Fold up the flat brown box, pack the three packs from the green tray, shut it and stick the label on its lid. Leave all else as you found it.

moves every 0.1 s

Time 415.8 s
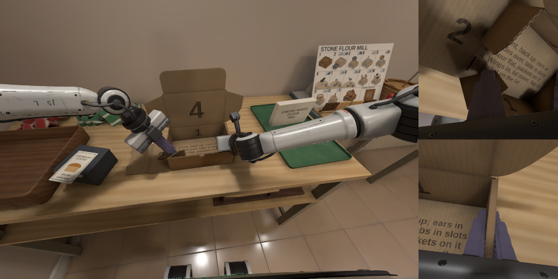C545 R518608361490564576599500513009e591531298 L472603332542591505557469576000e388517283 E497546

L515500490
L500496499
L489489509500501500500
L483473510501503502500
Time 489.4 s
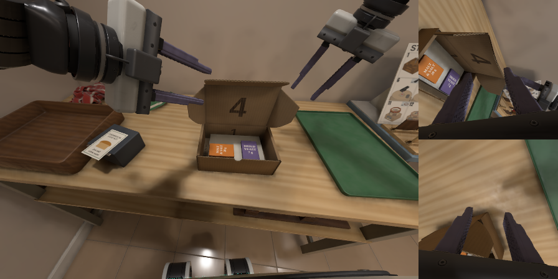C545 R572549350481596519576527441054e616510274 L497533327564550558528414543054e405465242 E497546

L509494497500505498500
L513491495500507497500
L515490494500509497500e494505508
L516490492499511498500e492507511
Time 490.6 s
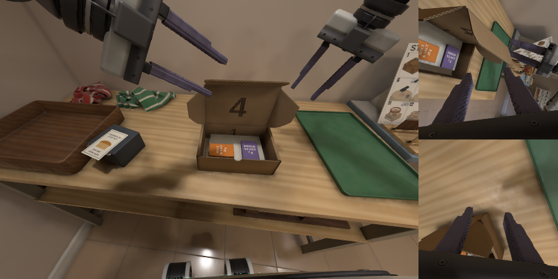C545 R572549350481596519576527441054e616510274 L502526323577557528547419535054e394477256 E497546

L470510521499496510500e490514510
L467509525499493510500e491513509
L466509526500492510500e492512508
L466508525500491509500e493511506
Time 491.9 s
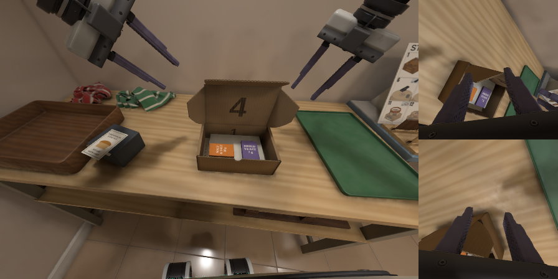C545 R572549350481596519576527441054e616510274 L475533344553574541556432547054e387487261 E497546

Re501496500 Le500496501
Re502493499 L500501500e499492501
Re503492499 Le498490501
Re503492499 Le498489502
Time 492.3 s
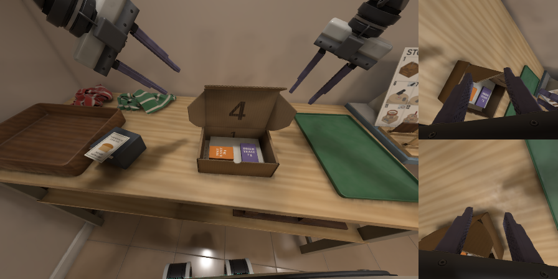C545 R572554350481596519576527441054e617512274 L475537344553574541556432547054e387489262 E497546

Re504490499 Le498487503
Re504488499 Le498485503
Re503487498 Le499484503
Re503488499 Le499485503
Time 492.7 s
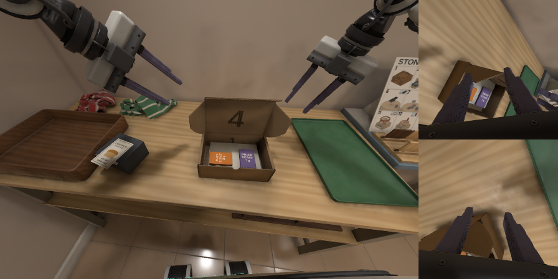C545 R572562350481596519576527441054e619515273 L475546344553574541557432547054e386491263 E497546

Re503489499 Le499486503
Re502490499 Le500487503
R500500500e501492500 L500499500e500490502
R500499500e501494500 Le500493502
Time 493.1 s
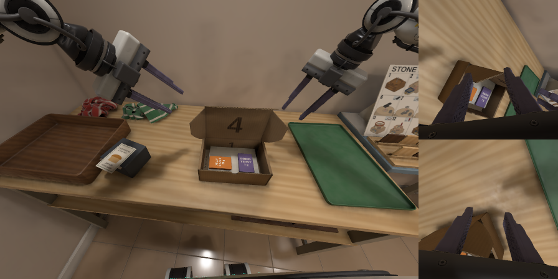C545 R572568350481596519576527441054e620517272 L475552344553574541557432547054e385491264 E497546

Re501496499
hold
hold
hold
L501505506498502504500
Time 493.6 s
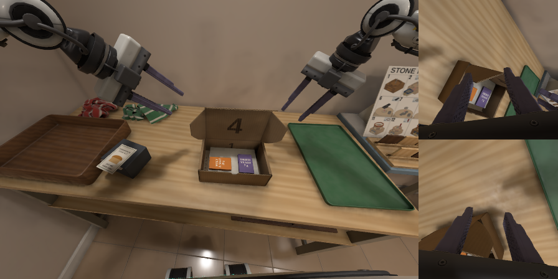C545 R572569350481596519576527441054e620517272 L475553344553574541557433547054e385491264 E497546

L502512513495504509500
L503520522492507515500
L503524528490509518500
L504526529490509519500
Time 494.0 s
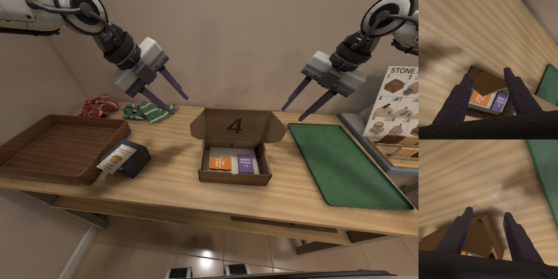C545 R572569350481596519576527441054e620517272 L476561352540587528573451547054e399492278 E497546

L503523527491509518500
L502516520494507514500
L501509512497504508500
L499503506499501504500
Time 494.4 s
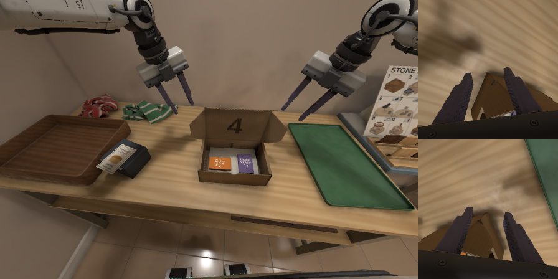C545 R572569350481596519576527441054e620517272 L478568361523596514587473542054e418497290 E497546

L499501502
hold
hold
hold
hold
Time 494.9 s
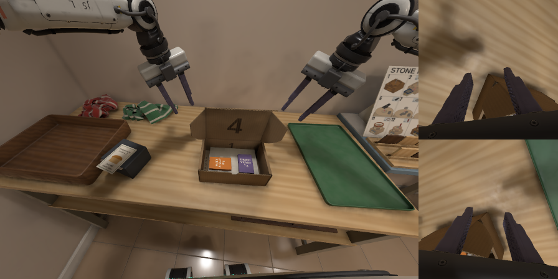C545 R572569350481596519576527441054e620517272 L478569361522596514587474542054e419497291 E497546

R490500496501499499500 L508500492501500500500
R479499492502499499500 L518500484502500500500e501486492
R470498490502499500500 L526499481503500500500
R467499490 L531499481
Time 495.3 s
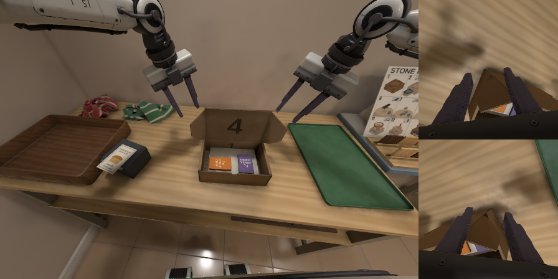C545 R564569348482596521577528442054e619517273 L484569356522596517587473542054e420493289 E497546

R470501491500503500500 L529501484500497499500
R477500492499507501500 L523500488499493498500
R486499492498512503500 L514499490498489497500
R493499492497516504500 L507500491496485497500
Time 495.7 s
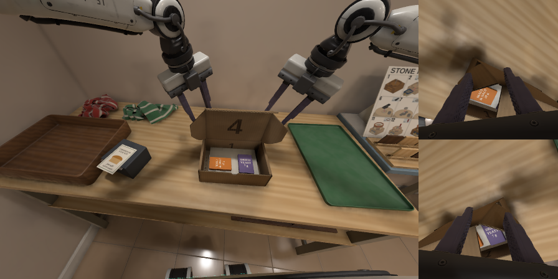C545 R554569344482596522570528434054e617515275 L494569350522596519581471551054e425489288 E497546

R496500492497517505500 L504501491496482496500
R496501492498517505500 L503500492497482496500e504489492
R495501492498518504500 L504500491498482496500
R495501491499517504500 L504501490498483496500
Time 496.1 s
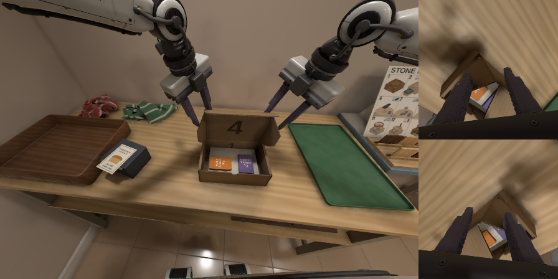C545 R552569341482596523548529417054e618515274 L496569346522595520563470572054e426485284 E497546

R495505486502513503500e508499490 L502505487501487497500e497490491
R496510481505508502500 L501510481504491498500e494489490
R497515477506504501500 L501514477507495498500e496486486
R498518475507502500500 L500517476508498499500e499486486
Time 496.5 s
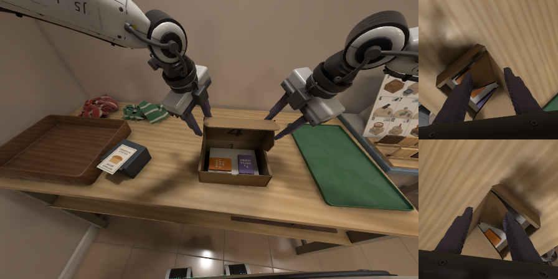C545 R550573333483593532535536414054e622517268 L496573338522593529550464579054e425480279 E497546

R499522477507500499500 L499521477507500500500e501491491
R499524480506499499500 L499524480506500500500e503496497
R499523485504500499500 L499522485504500500500e504500501
R499517490503500499500 L499517490503500500500e504502503
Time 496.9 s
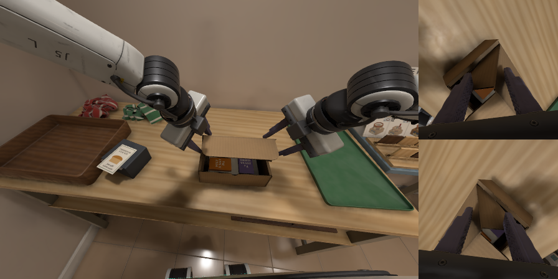C545 R549583325485590542535544418054e626521263 L495583330523590538550456574055e426477277 E497546

R499510495 L500510495e502503503
hold
hold
hold
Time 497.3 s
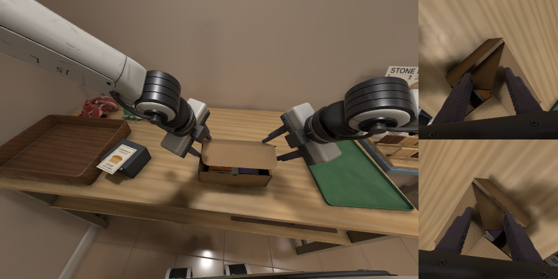C545 R549585323485589543536545418054e627522262 L495585328523589540550454574055e427477277 E497546

L496493503e486505502
L492486502499500499500e474507500
L496484484499498496500e477498490
L504485461499498494500e486487480
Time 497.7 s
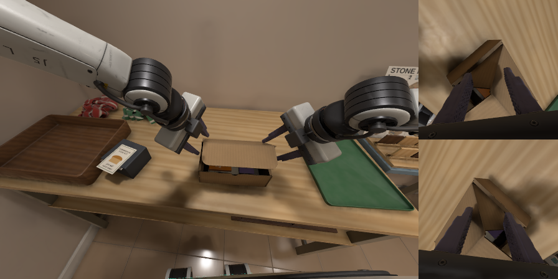C545 R549585323485589543536545418055e627522262 L493580326525589539548454575054e419478276 E497546

L509485451498498493500e492482476
L512487451497497493500e491489482
L523494458497497492500e501497496
L535502468497497491500e518498505
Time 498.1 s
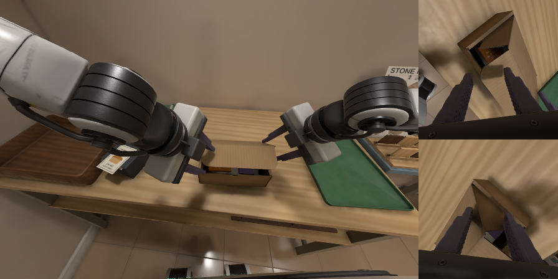C545 R549585323486589543536545418054e627522262 L499575306533587537540451578054e417473269 E497546

L536510481498498493500
L530516493
L523519502499500498500
L517520507499500499500
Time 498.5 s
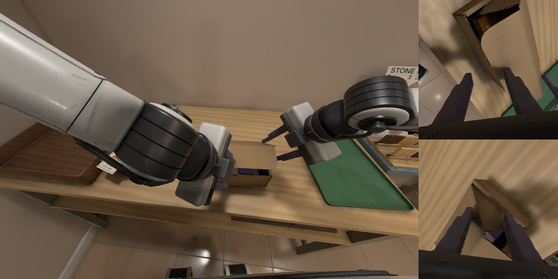C545 R549585323485589543536545418054e627522262 L513581301538585536535451580054e430474275 E497546

L510520512
L504520517e509514516
L502516519e506512513
L501513516e504511510
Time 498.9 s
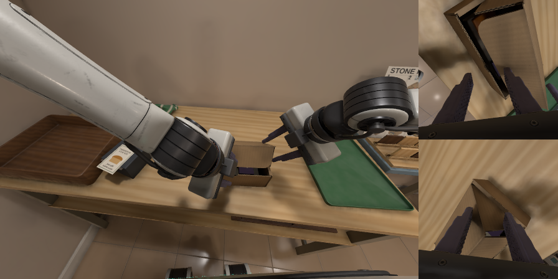C545 R549585323486589543536545418054e627522262 L515589307538585536535451580054e435480281 E497546

R500503498496498500500 L501513508
R500506495493496500500 L500513501
R500507495492496500500 L500512498
R500508495492496500500 L500511498
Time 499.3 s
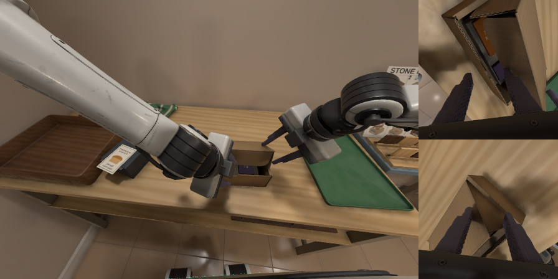C545 R549587322484592534540538416054e626522263 L516594308538585536535450580054e436484285 E497546

R501508495492496500500 L500510497
R501509495492496500500 L499510497
R501509495492496499500 L499509496
R501509495493496499500 L499508497
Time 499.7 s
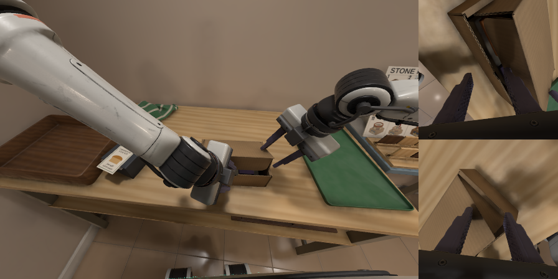C545 R549590320481596523545529415055e625522265 L516598306538585536535451580054e436488288 E497546

R500508497495497499500 L500504499
Le502499499
R500504498
hold
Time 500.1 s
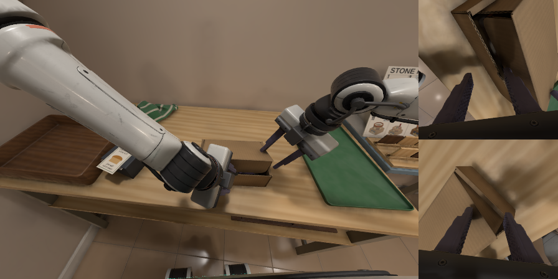C545 R549591319481596519547526415054e625522266 L516600305538585535535451580053e437489289 E497546

L500498502501500500476
R500505498496499499500 L497494499
R500508497491498499500 L493487495
R501512496485497499500 L483482493499498498500e480484486
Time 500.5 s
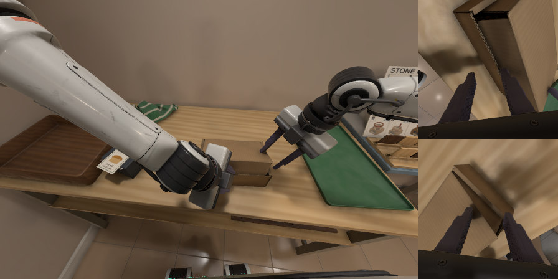C545 R549592319481597513548521415054e624522268 L514597304538585536535451580033e435487287 E497546

R502513496479496498500 L473482490495495496500
R502513497478495497500 L463488494492491493500
R501513498482496497500 L455497501488488491500
R501511499489498498500e486500516 L451501505486487489500e427519480
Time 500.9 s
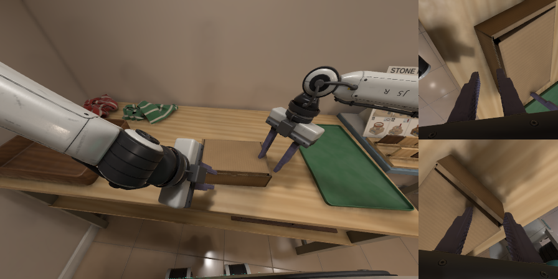C545 R549597317482597483554495416054e616523278 L499592302542585531520458589029e414485281 E497546

R501509499495499499500 L451501507487487489500e423530474
R501506499 L451501504487486489500e425540466
R501505499 L451501500486486489500e428548455
L452501499485486489500e435559447
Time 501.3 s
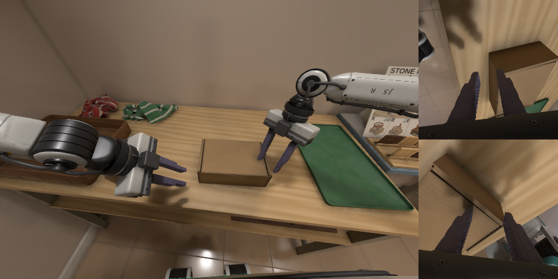C545 R549598318482596479554492416054e615523280 L477593305551583523494477597029e379502266 E497546

L452501500485485488500e449563442
L452500501484483487500e464558440
L454498502482482486500e478546447
L456498502481482485500e488532455
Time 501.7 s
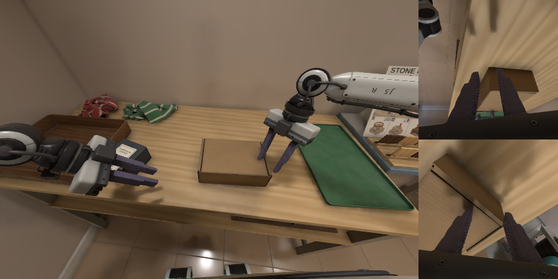C545 R550598318482596480554492416054e615523280 L456592305563576517468506595029e362527242 E497546

L457498502482482485500
L459498502482482486500
L461498503482482486500
L461498503482482485500
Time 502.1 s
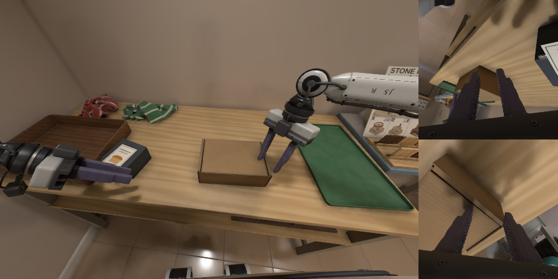C545 R549598318482596480554492416054e615523280 L438591306574565516449540576029e360535227 E497546

L460498503482482485500
L460497503482482486500
L461497503482482486500
L460497504482482485500
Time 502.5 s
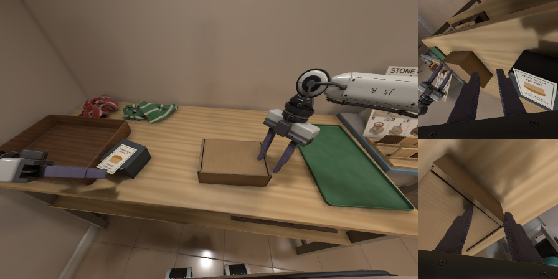C545 R549598318482596480554492416054e615523280 L420590308583552522444569545029e360537220 E497546

L460498504481482485500
L461499504481482485500
L465501504482482486500
L475506506482482486500
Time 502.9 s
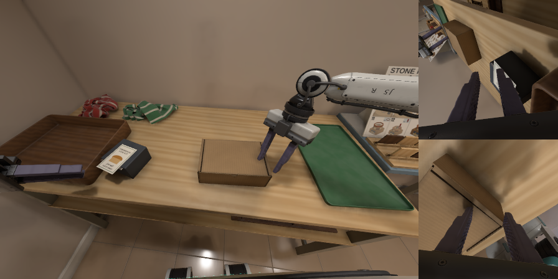C545 R549598318482596480554492416054e615523280 L403589310586540532455589508029e360537219 E497546

L487512508482482485500
L498517509483482486500
L505519509485484488500
L506516507488488491500e499497503
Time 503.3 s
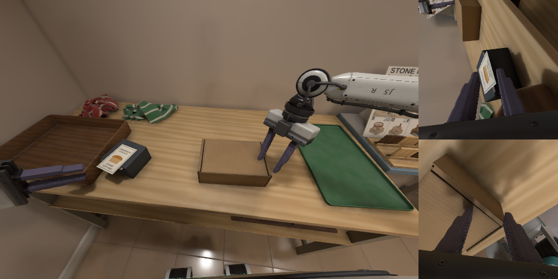C545 R549598318482596480554492416054e615523280 L401596313583533545477594474029e360537219 E497546

L504511504492492494500e499497503
L503505502496496497500e499498501
Le500500499
hold
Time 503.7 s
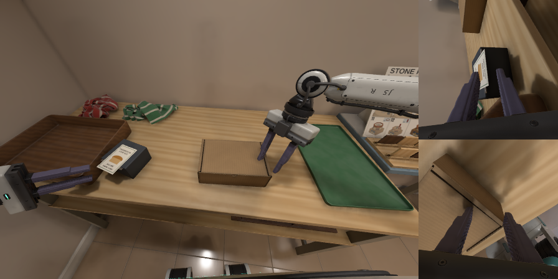C545 R549598318482596480554492416054e615523280 L402599314582531548485593465029e360536220 E497546

hold
R501504499 L501501501
R501498499 L506502504
R501490499 L512502508
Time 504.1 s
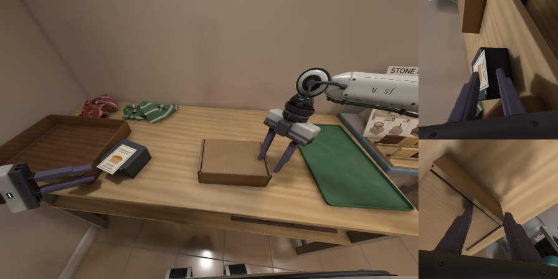C545 R550597317483596479554491416054e615523280 L404599315582532548485593465029e360536220 E497546

R500482500 L515502509
R500478501 L514502509
R500482500 L512502508
R500488500 L509501506500499500500
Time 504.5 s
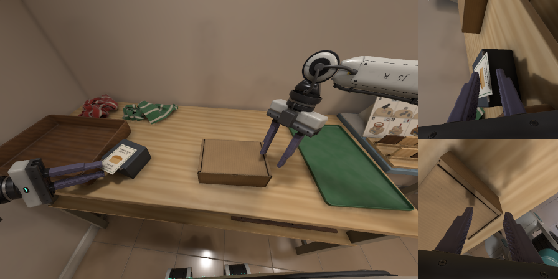C545 R550589317483596479554491416054e615520279 L410600319582532548485593465029e360536224 E497546

R500494500 L505501503
hold
hold
L500500499
R500500500500500500460 L500500499500500500470
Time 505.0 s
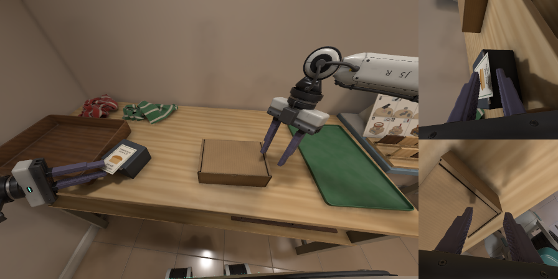C545 R550588317483596479554491416054e615519279 L410600319581532549485593465029e360536224 E497546

R500500500500500500460 L500500500
R500500500500500500460
hold
R500500500500500500460
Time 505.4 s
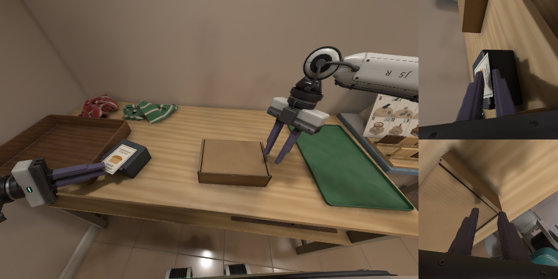C545 R550588317483596479554491416023e615520279 L410600319581532549485593465005e360536224 E497546

R500500500500500500478
hold
hold
hold
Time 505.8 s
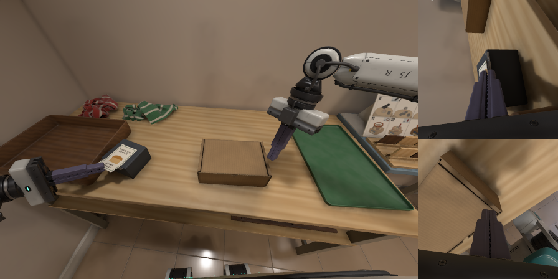C545 R549588318483596479554491416000e614520280 L410598320582529549486594468001e360536224 E497546

hold
hold
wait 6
Le500498503
hold
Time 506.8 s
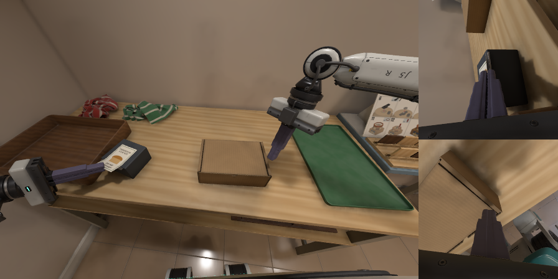C545 R549588318483596479554491416000e614520280 L410598320582529550486594468000e360536225 E497546

hold
hold
hold
hold
Le499501500
